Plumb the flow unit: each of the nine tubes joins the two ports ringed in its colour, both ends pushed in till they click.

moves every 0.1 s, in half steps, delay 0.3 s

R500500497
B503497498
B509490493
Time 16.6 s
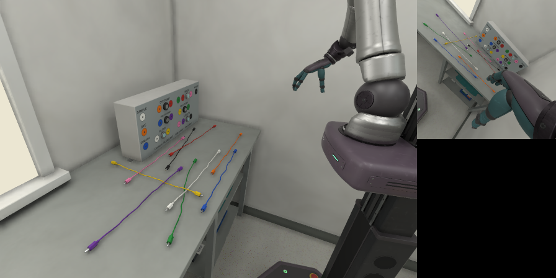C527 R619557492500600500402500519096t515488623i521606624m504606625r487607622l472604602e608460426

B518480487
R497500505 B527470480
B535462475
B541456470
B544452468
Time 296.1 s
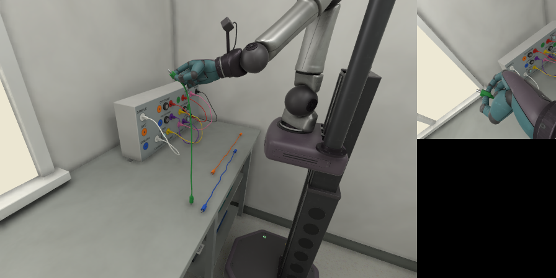C527 R478535409417539461459504591002t518535605i518558607m507546562r490544555l478542550e594470447

R512614634490528480500t502517490i504481488r499500499l500501499
R513604642490526480500
R514590651490524483500
R516576659490522483500t502520486i504479485m500500501l500499501
R518562666491520486500t503523484i505477483r500500501
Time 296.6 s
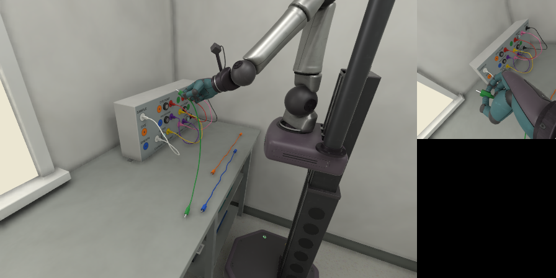C527 R480558437415549479484514598003t518535606i519558607m507546561r490544555l478542550e589470445

R518552669491518486500t504525482i506476481
R517546670492516487500t504526481i506475479
R517544670492516487500
R517546670491516488500l501500500
R517546670490516487500
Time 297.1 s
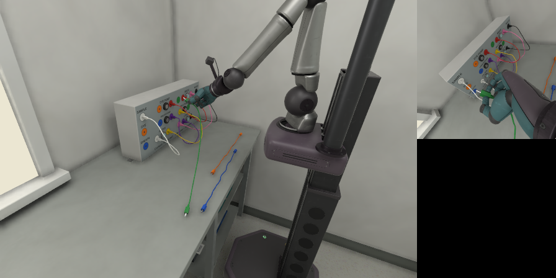C527 R483573471419557487500522598003t518535606i518558607m507546562r490544556l477542551e582471446

R517546670490516487500
R518546673490516487500
R519546672490516487500
R519546672490516487500
R517544670490514487500
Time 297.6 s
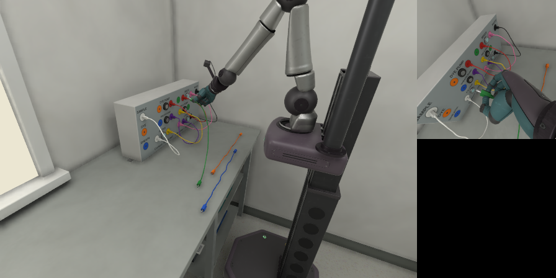C527 R486583507424564492513528595002t518535605i518558607m507546562r490544556l478542551e569474453

R518544669488514489500
R518544669488514489500
R518546669488514489500
R516546669488514489500
R511548666488512489500
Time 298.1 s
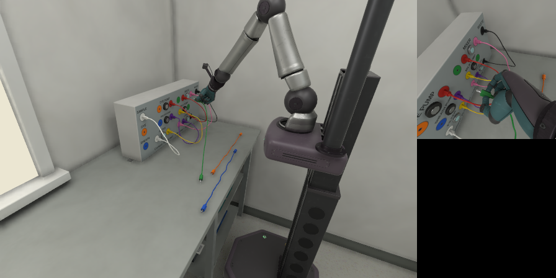C527 R489593543429570494526535590002t518535605i518558607m507546562r490544556l478542551e558482473

R506554659489512492500e452602591
R488566636490510493500e451612586
R463584600492508494500
R444588558495506496500t504528480i507473479
R439582522
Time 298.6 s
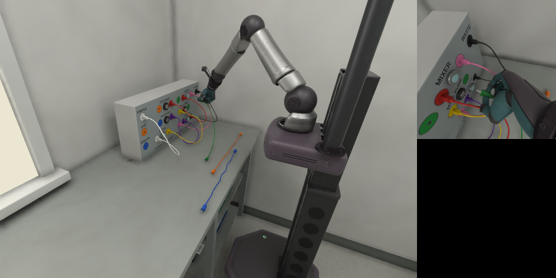C527 R491604578434575493537540584002t518535605i518558607m507546562r490544556l478542551e547498492

R450558503
R474532495
R488510496t503525483i506475482
Rt502521487i505478486m500500498r500501498l500501499
Rt502518490i504481489
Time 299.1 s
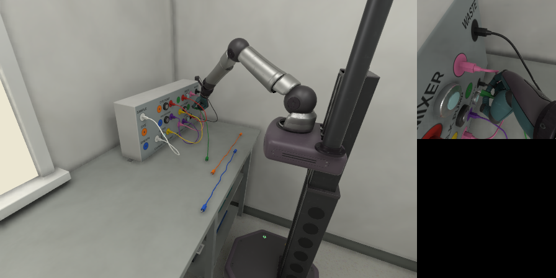C527 R481621588436576492540542581002t518535606i518558607m507546562r490544556l478542551e537519502

Rt501514493i503485492m500500499
Rr500499500
hold
R502498497t503515491m500500501l501499501
R504498495
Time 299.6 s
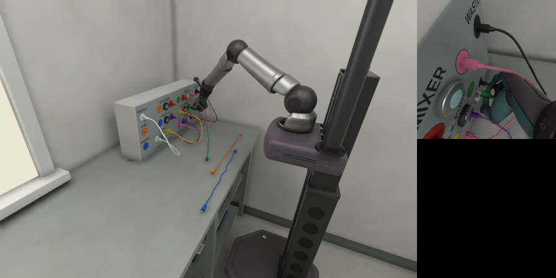C527 R480622588435576493540542581003t517534607i518558608m507546561r490544554l478543550e536521502

hold
hold
hold
R496496505
R491496508
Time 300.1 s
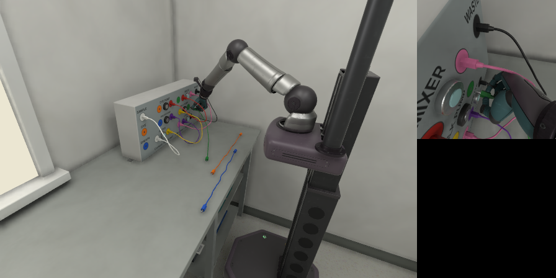C527 R480622588435576493540542581003t517534606i519558608m507546562r490543555l478542550e536521502

R487496510
R485498506
R486498505
R486498505
R489494504
R490492503
